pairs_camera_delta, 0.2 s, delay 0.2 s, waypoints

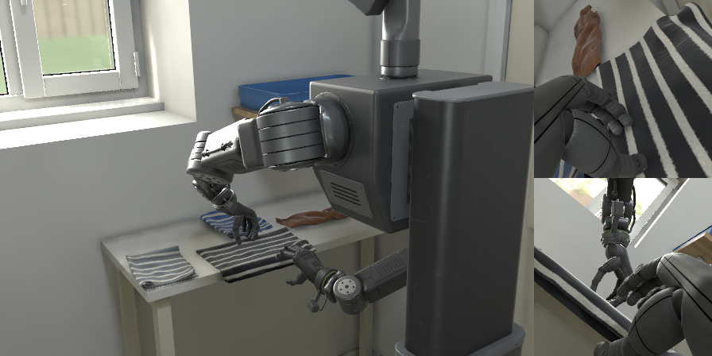R 45 227 1431, -57 29 77, -35 -93 9, 50, tips 13 8 104, 18 71 105, 3 70 105, -11 71 102, -24 72 92. L -58 165 1556, 3 96 28, -77 20 -61, 30, tips 12 -18 104, 18 -60 105, 3 -61 106, -10 -61 103, -24 -62 92. Base. Camera 1420, -3 -96 -29

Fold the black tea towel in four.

R: position x=-1 y=+0 z=+0 rotation rx=+0.0 ry=+0.1 rz=-0.1 grip=+1 thumb thumb_x=+0 thumb_y=+0 thumb_z=+0 index index_x=+0 index_y=-1 index_z=+0 middle middle_x=+0 middle_y=+0 middle_z=+0 ring ring_x=+0 ring_y=-1 ring_z=+0 little little_x=+0 little_y=-1 little_z=+0 | L: position x=+0 y=+4 z=+2 thumb thumb_x=+0 thumb_y=+0 thumb_z=+0 index index_x=+0 index_y=+1 index_z=+0 middle middle_x=+0 middle_y=+0 middle_z=+0 ring ring_x=+0 ring_y=+1 ring_z=+0 little little_x=+0 little_y=+0 little_z=+0 | base forward=-1 left=+0 turn_left=+0.0
